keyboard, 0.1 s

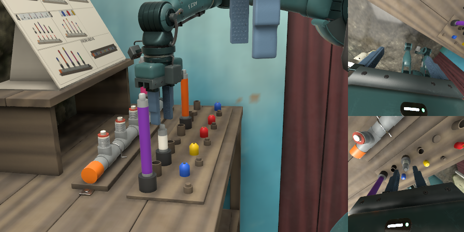R -36 246 805, 0 100 0, 57 0 82, 36. L 77 43 407, 0 100 0, -2 0 100, 110. Base. Camera 365, -1 29 96, 100 4 0

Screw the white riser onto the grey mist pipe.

R> f12
